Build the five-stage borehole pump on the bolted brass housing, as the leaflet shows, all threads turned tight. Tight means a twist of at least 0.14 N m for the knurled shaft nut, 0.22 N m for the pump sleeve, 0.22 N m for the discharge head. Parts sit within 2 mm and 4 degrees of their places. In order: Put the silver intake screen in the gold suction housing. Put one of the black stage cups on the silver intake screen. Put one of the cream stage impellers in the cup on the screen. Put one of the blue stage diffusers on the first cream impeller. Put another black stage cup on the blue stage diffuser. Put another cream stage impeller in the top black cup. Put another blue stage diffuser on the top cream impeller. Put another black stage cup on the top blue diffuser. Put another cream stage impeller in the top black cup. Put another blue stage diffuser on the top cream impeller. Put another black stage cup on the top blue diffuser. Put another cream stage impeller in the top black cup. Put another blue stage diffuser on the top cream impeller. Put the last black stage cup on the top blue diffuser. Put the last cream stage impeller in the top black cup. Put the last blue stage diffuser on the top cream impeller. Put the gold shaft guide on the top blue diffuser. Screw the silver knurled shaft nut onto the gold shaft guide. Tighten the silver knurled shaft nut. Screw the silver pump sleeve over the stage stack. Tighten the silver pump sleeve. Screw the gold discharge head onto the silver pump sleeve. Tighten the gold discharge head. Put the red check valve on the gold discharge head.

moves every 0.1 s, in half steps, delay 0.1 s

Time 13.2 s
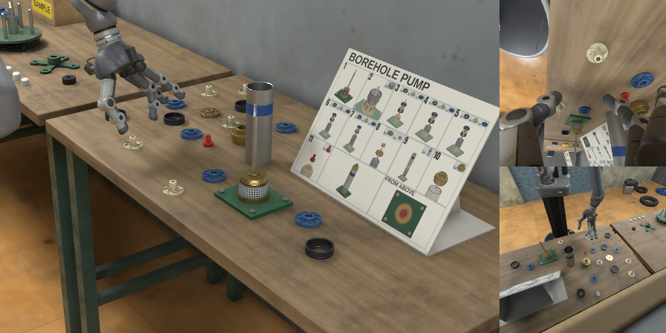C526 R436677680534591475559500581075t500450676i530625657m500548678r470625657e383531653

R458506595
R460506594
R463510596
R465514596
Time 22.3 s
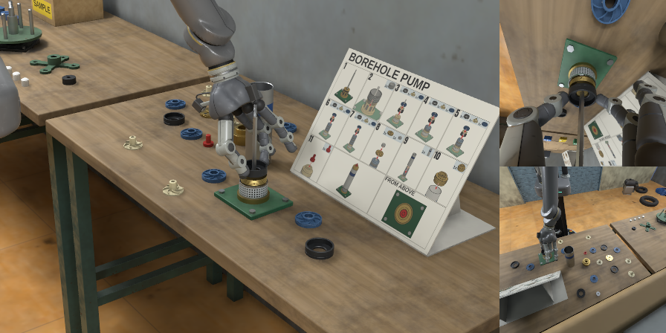C526 R503679625533591476559500581048t500463676i530597676m500534678r470595676e426533633

hold
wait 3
Rt500508499i500501499m500488498r500501499
Rt500496503i500508495m500504503r500509495
Rt500468506i500516491m500527505r500519489
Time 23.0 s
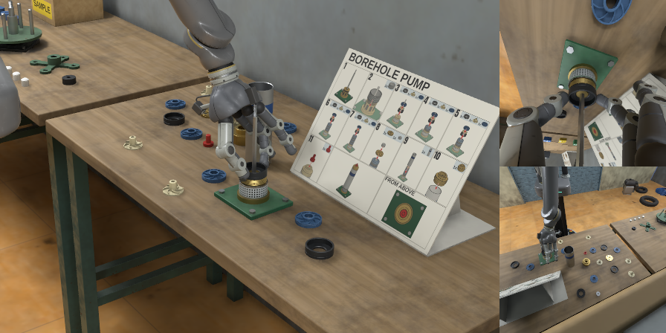C526 R503680625533591476559500581048t500462676i530597675m500534678r470595676e426534633

Rt500452502i500519488m500548502r500521488
Rt500452497i500517488m500545498r500521486
Ri500511491m500528496
Rt500486496i500509493m500516496r500508493
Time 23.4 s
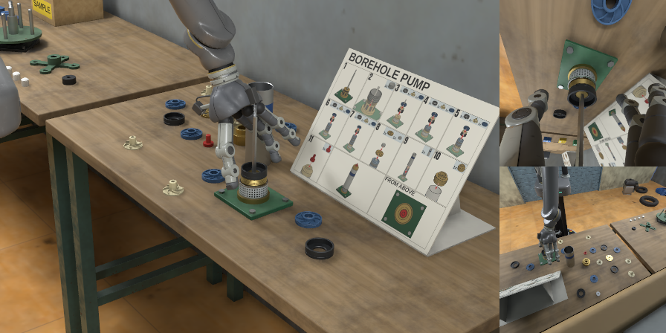C526 R503680625533591476559500581139t500417680i530618663m500579681r470620661e426534634

Rt500494498r500503497
Rt500495498
R496494501t500506499m500492500
R490484501t500511499m500488500
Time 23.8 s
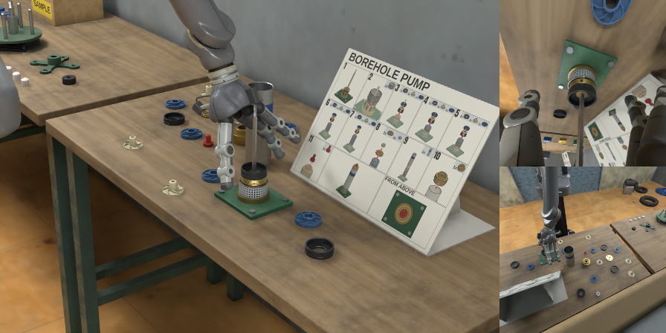C526 R503680625533591476559500581152t500408676i530625657m500590678r470621660e426534633

R473474506500498500500
R448468515t500509499m500491499
R427470526498496500500t500508499m500490499
R414476532498496498500t500507500m500489500
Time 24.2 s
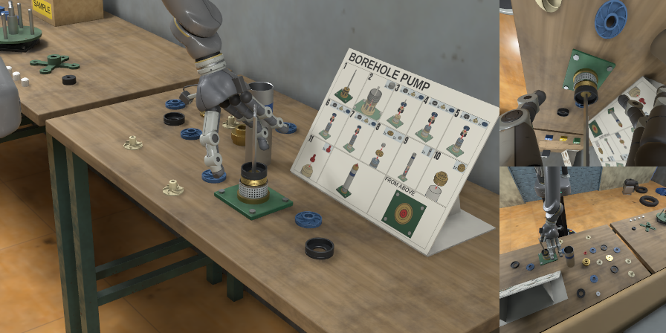C526 R495674627534591477558500582131t500421676i530625657m500575678r470621660e420529633

R407486541498496498500t500507500m500489500
R408498547498494500500t500507500m500488500
R415508554498494500500t500507500m500489500
R420514562498494500500t500508500m500488500
